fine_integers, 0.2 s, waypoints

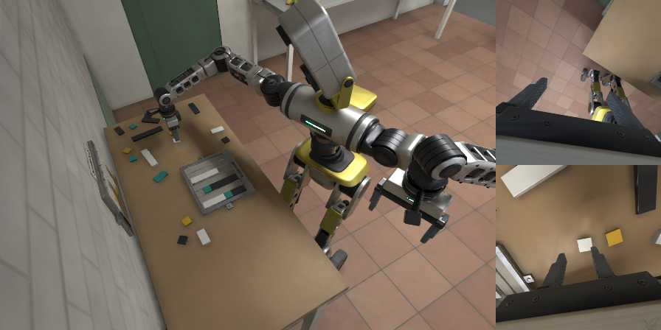R 301 -597 56, 0 0 -100, -34 -94 0, 46. L 301 349 377, 0 0 -100, 0 -100 0, 110. Base. Camera 757 368 975, -44 -48 -75, -69 72 -5
30084,-59723,5581,-30917,5502,-27,4572,30064,34891,37738,31402,28,5,11000,0,0,0

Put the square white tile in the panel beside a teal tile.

29835,-60693,5341,-30944,5499,-40,4572,30063,34912,37701,31405,30,4,11000,2,-1,0
